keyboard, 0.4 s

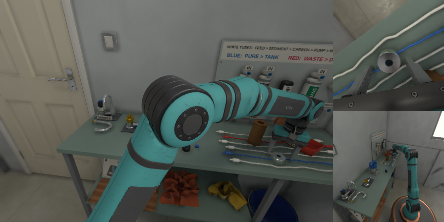R 514 457 496, -1 100 0, -89 -1 46, 72. Camera 501, 1 47 88, 100 -3 0

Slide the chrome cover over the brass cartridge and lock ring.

> a1 f16
